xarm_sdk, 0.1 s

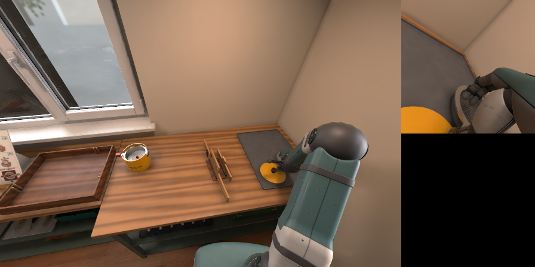R 605 -258 52, 23 -12 -97, 86 -44 26, 50, tips 15 14 124, 24 80 125, 6 80 125. Base. Head 4 42. Camera 23 179 769, 74 5 -67, 7 -100 0
arm.set_servo_cartesian([605.0, -258.0, 51.7, 164.9, -0.1, 63.1])
arm.set_gripper_position(444)
arm.move_thumb(15.3, 14.4, 124.1)
arm.move_index(24.0, 79.5, 125.3)
arm.move_middle(6.1, 79.6, 125.3)
base.move(0.0, 0.0, 0.0)
head.move(4.1, 41.9)

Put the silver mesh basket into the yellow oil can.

arm.set_servo_cartesian([569.9, -287.9, 51.6, 164.9, -0.1, 59.1])
arm.set_gripper_position(440)
